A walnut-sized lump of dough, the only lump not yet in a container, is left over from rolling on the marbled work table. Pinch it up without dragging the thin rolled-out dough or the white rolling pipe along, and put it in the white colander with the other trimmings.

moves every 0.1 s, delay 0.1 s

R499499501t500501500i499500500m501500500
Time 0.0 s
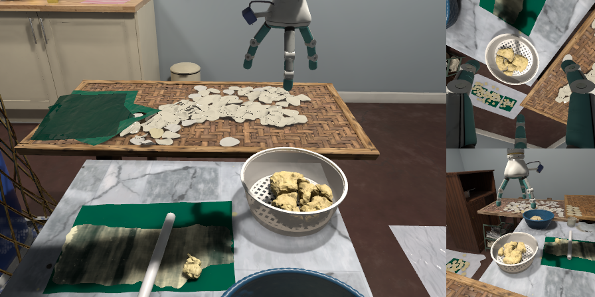C530 R536555433500600500502500600142t500418647i571541647m429541647e470477423

R496502497500499500500t500512500i490494500m510494500
R491508491500497500500
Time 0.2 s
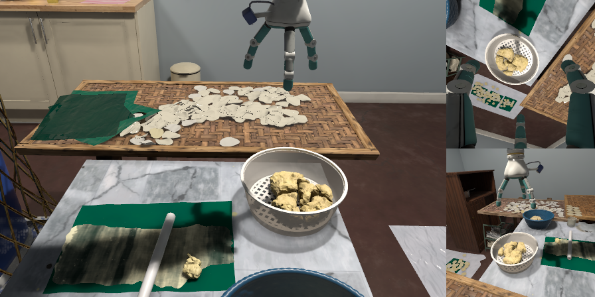C530 R535555433500600500502500600140t500422647i568539647m432539647e470477423

R484516483500495500500t500510499i491495499m509495499
R479523476500494500500t500507499i491495499m509495499
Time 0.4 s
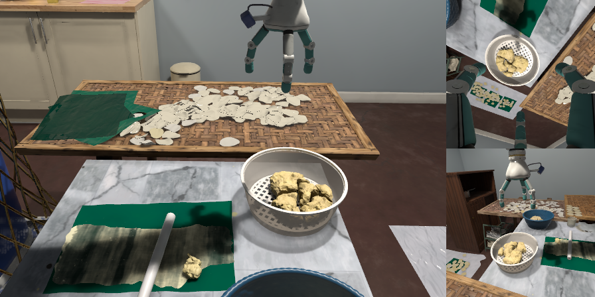C530 R534557432500600500500500600125t500429647i561535647m439535647e469477422

R480523478500495500500t500506500i490495500m510495500
R486516484t500505500i490494500m510494500
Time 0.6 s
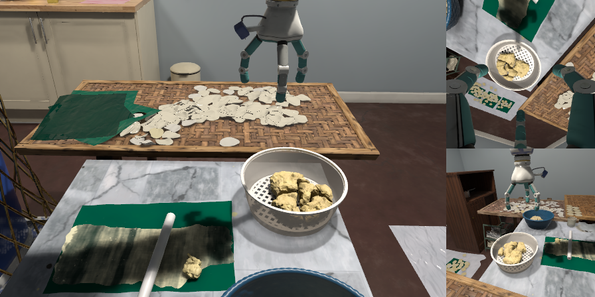C530 R530562427500600500496500600115t500433646i556533646m444533646e466479418

R491509491500498500500t500506500i489494500m511494500
R494507494t500507500i490494500m510494500
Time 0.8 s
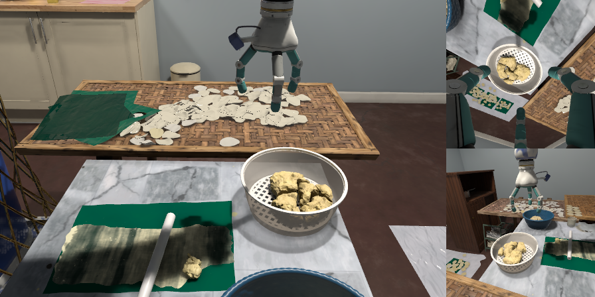C530 R528564424500600500495500600104t500437647i550529647m450529647e464480415

R494507495t500508500i490494500m510494500
R494507494500499500500t500508500i490494500m510494500
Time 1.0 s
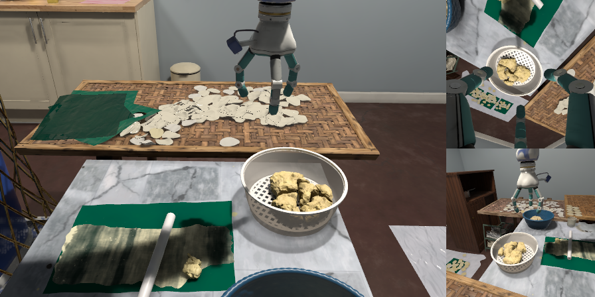C530 R527566423500600500494500600091t500441646i544526647m456526647e463480414

R494506494t500509500i495497500m505497500
R494506494t500509500i496497500m504497500
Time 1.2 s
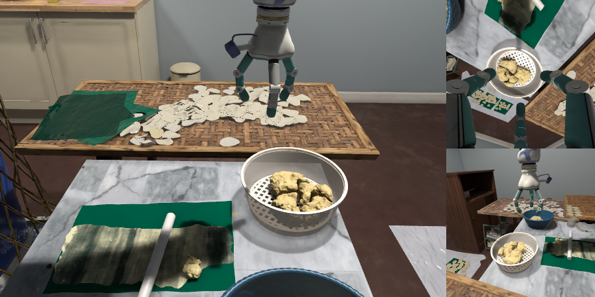C530 R526567422500600500493500600079t500446646i538522647m462522647e463481413

R494506496500498499500t500511500i497498500m503498500
R494507497t500502500i496498499m504498499
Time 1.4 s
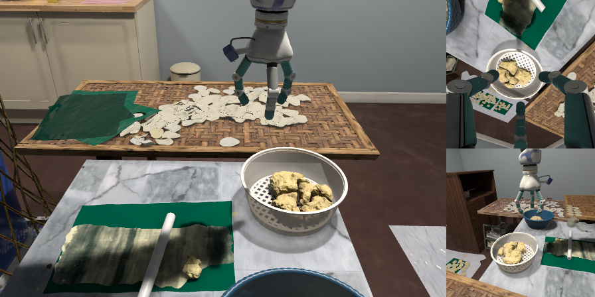C530 R526569421500600500493500600072t500452647i537521647m463521647e462481412

R493506496t500510498i485491496m515491496
R492509492500499500500t500503500i497498500m503498500
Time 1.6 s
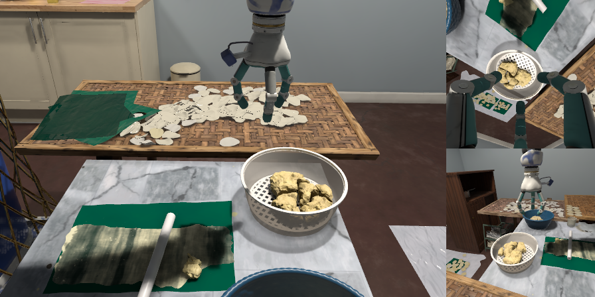C530 R525570420500600500491500600066t500455647i534520646m466520646e461482411

R488514486500498500500t500513498i488493497m512493497
R485520482500497500500t500500501i507504502m493504502e512460493
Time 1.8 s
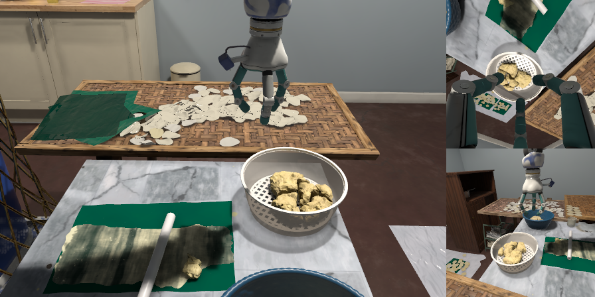C530 R523573418500600501490499600052t500462646i528516645m472516645e460482410

R482525478499497500500t500499501e512462495
R476534469499496500500e506476491
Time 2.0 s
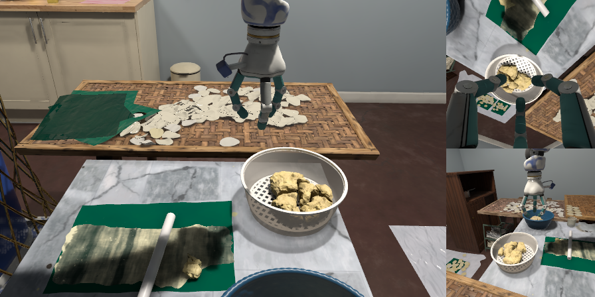C530 R522576417500600501487499599056t500462646i531517646m469517646e461477409

R469543459499496500500e499494484
R467547456499495499500i501501500m499501500e494511479
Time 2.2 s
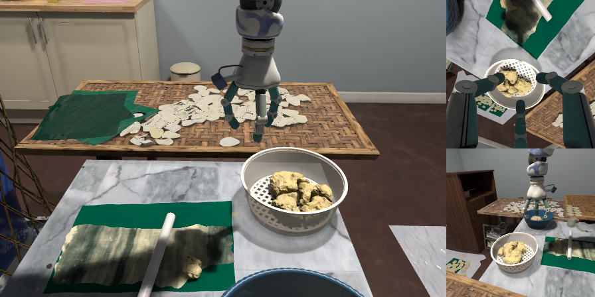C530 R518581412499600500486500599061t500461647i534519647m466519647e462475408

R469546462500495499500e491521477
R471544467500494500500e498519481
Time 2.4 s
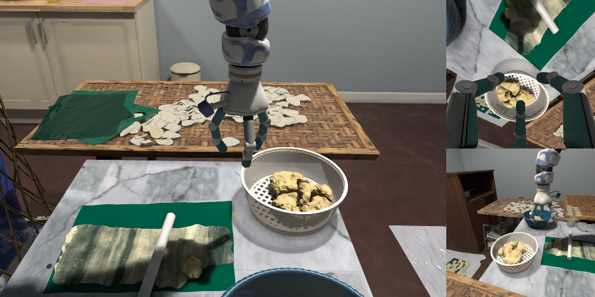C530 R511592403500600500482500598062t500461647i534520647m466520647e460478403

R473544468500494500500e501520481
R473543468499494500500e499523480
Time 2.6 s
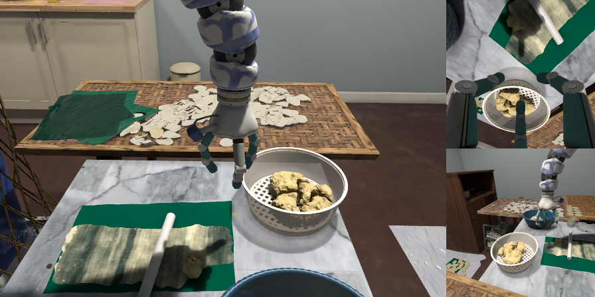C530 R508598398500600501479499598062t500461647i534520647m466520647e460480401

R472543468499494499500
R472543466499494499500
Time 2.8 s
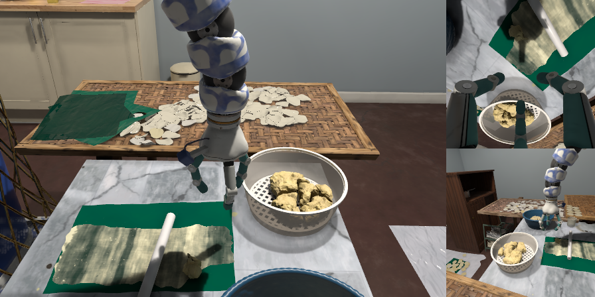C530 R504606392500600501476499597062t500461647i534520647m466520647e460483397

R471542467499494500500
R473537470499495500500e485532473
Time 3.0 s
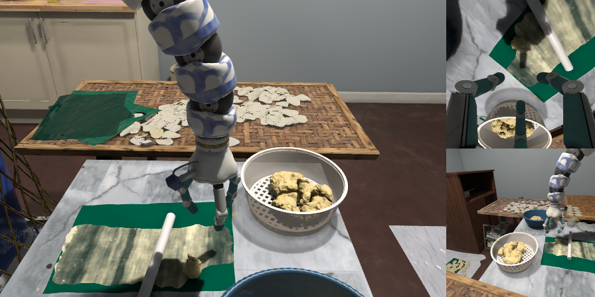C530 R497616385500600501471499596062t500461647i534520647m466520647e457492390

R478529473
R482521479499498499500
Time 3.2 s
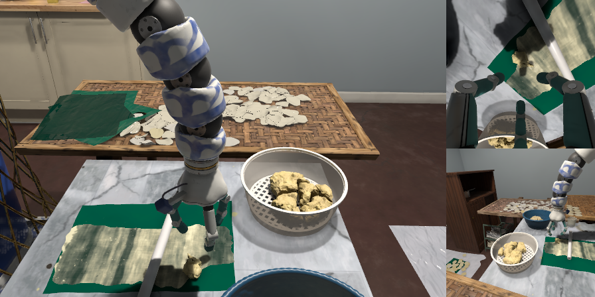C530 R494620380500600500469500595062t500461647i534520647m466520647e456494388

R486513485
R491506490
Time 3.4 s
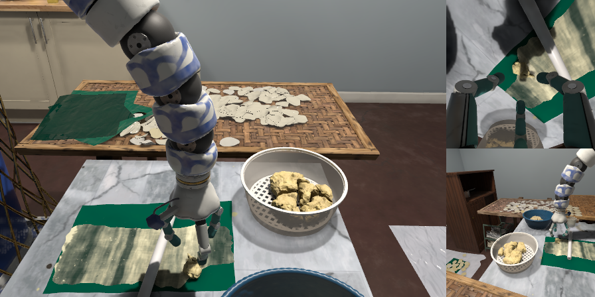C530 R491624377500600500468500595062t500461647i534520647m466520647e453498384

R495502495500500500500
hold
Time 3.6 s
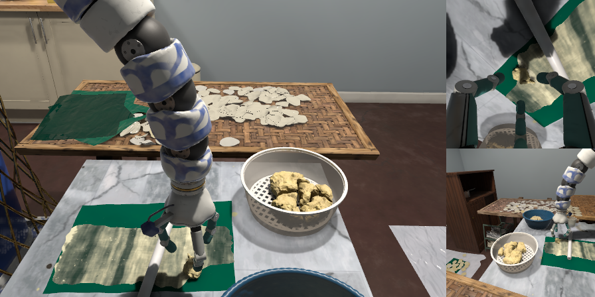C530 R489626375500600500468500595062t500461647i534520647m466520647e452500382

hold
hold
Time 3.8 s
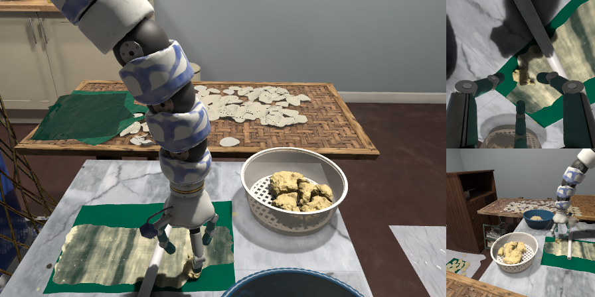C530 R489626375500600500468500595062t500461647i534520647m466520647e452500382

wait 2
R500497502
hold
R499497502
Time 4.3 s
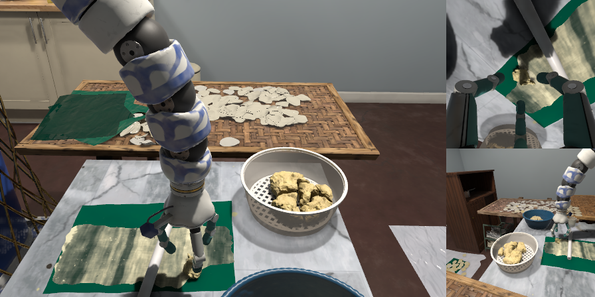C530 R490625375500600500468500595062t500461647i534520647m466520647e452500382

hold
hold
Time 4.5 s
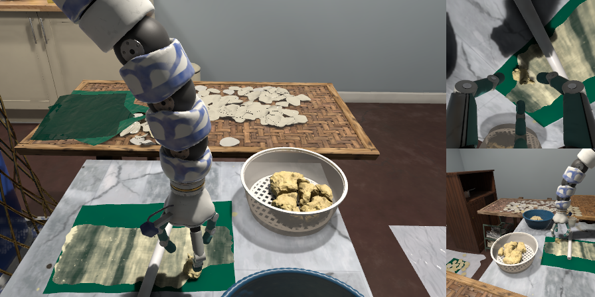C530 R490625375500600500468500595062t500461647i534520647m466520647e452499382

hold
R501506501500498500500
R502513502500497500500
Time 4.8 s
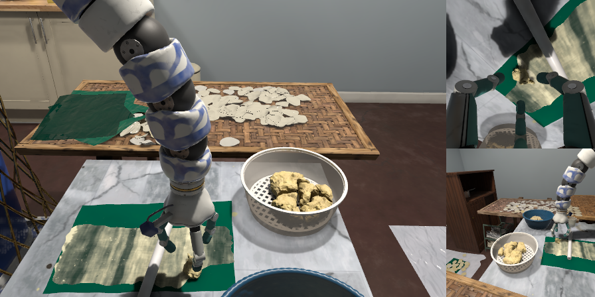C530 R489625375500600500468500595062t500461647i534520647m466520647e452499382

R502521503500496500500
R500524502499495500500
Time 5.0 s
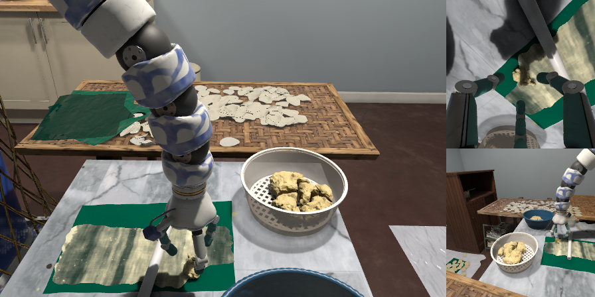C530 R491629375500600500465500594062t500461647i534520647m466520647e452503382

R498523502499495500500
R498517501499495500500
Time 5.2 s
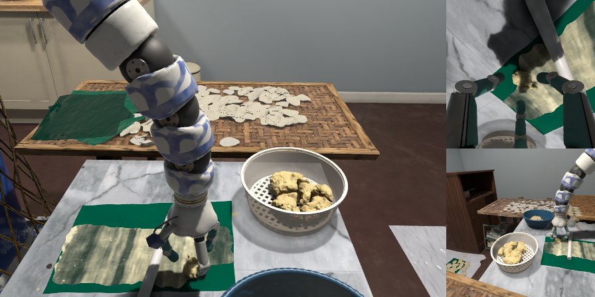C530 R491633376500600500463500593062t500461647i534520647m466520647e452506382

R499509500
R499505502
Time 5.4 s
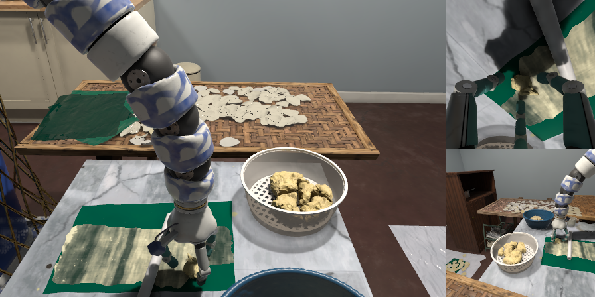C530 R490636375500600500460500592062t500461647i534520647m466520647e452511382

R499502501
hold
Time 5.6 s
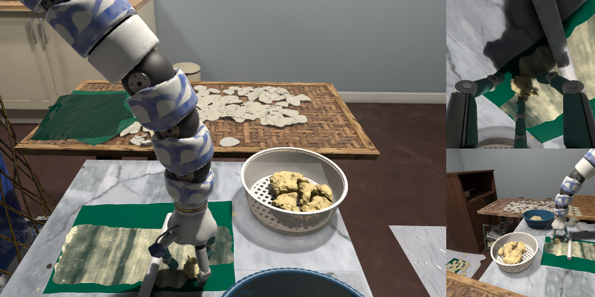C530 R490637376500600500460500591062t500461647i534520647m466520647e452511382

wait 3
Rt500506500i495497500m505497500
Rt500512500i490494500m510494500
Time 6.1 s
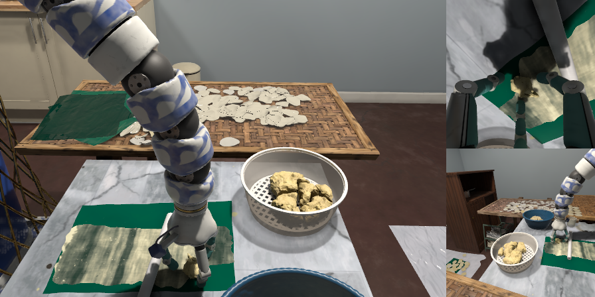C530 R490637376500600500460500591062t500461647i534520647m466520647e452511382

Rt500512500i490494500m510494500
Rt500513500i490494500m510494500
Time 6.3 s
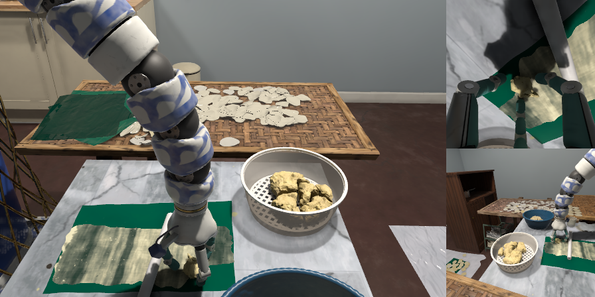C530 R490637376500600500460500591053t500466647i530517647m470517647e452511382

Rt500513500i489494500m511494500
Rt500506500i490494500m510494500
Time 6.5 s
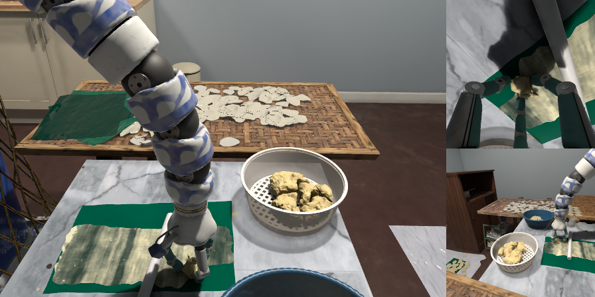C530 R490637376500600500460500591038t500474647i524514647m476514647e452511382

Rt500506500i495497500m505497500
Rt500503499i497498499m503498499
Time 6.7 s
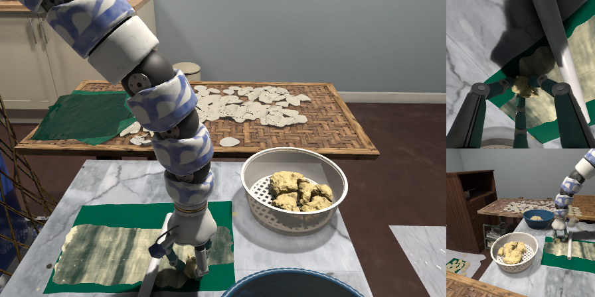C530 R490637375500600500460500591028t500480647i520511648m481511647e452511382

Rt500507498i494497497m506497497
Ri493496497
hold
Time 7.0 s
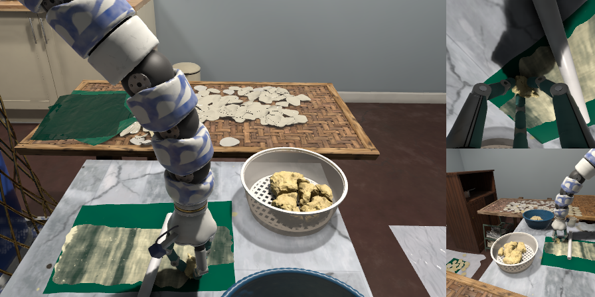C530 R490637375500600500460500591022t500483647i517510647m483509647e452511382

R499496501
R499492501
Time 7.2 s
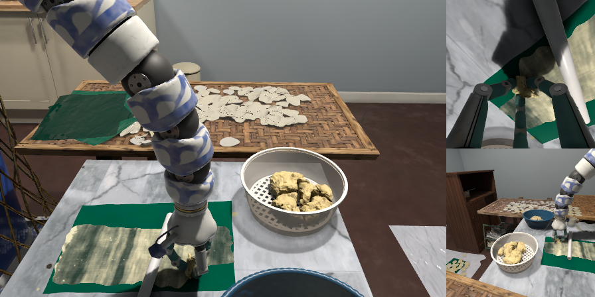C530 R490637376500600500460500591020t500484647i517509647m484509646e452511382

R499486501
R499480501
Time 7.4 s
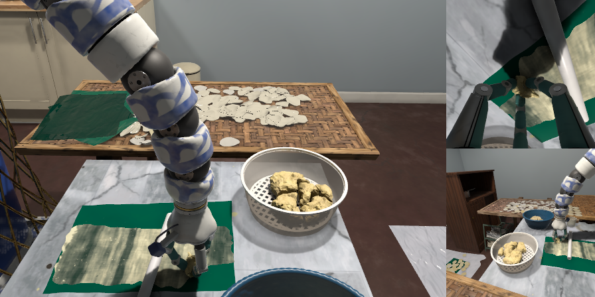C530 R490635376500600500460500592019t500484647i516509647m484509646e452510382

R500475501
R499472500
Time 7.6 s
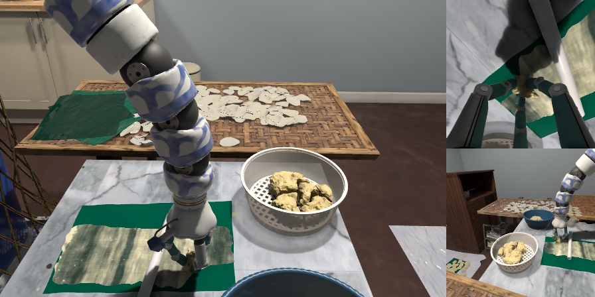C530 R490632376500600499460501591018t500484647i516509646m484509646e452507382

R499475500t500503499m504498499
R499479501
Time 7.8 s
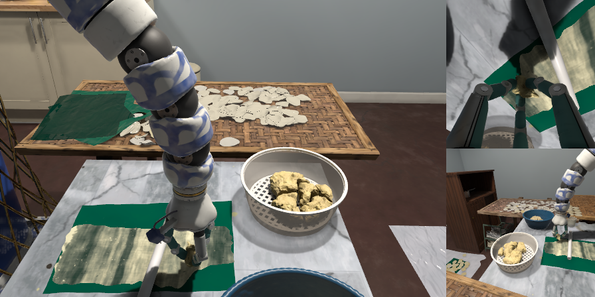C530 R490626375500600499460501591018t500485646i516509646m485509646e452501383

R500486501
hold
